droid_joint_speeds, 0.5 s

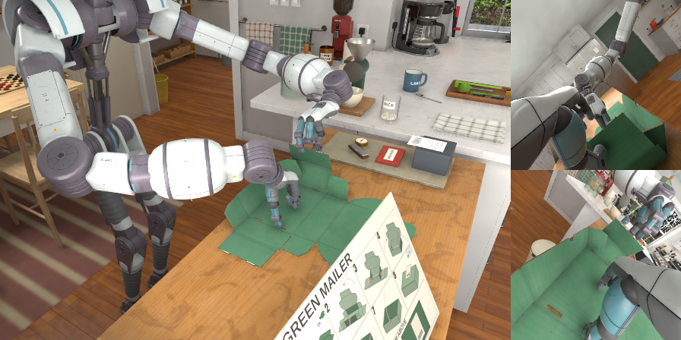R joints 64 34 -60 79 84 -61 -60, 761 -96 22, 19 -1 -98, 5 100 0, 52, tips 20 8 153, 20 106 154, 8 54 91. L joints 68 36 -59 74 123 -63 -85, 754 64 140, 12 -48 -87, 14 87 -46, 37, tips 23 -19 141, 23 -97 143, 9 -54 93. Torso joints 552. Base. Camera 1133 -930 725, -42 74 -52, 88 48 -2

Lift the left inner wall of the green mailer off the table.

[0.01, 0.01, 0.00, 0.02, 0.00, -0.01, 0.02, 0.58, 0.000, 0.000, 0.000, 0.000, 0.000, 0.000, 0.000, 0.000, 0.000, 0.08, -0.03, -0.06, 0.08, -0.05, 0.06, 0.15, 0.70, -0.001, -0.002, 0.001, 0.000, 0.000, 0.000, 0.000, 0.000, 0.000, 0.000, 0.000, 0.000, 0.000]
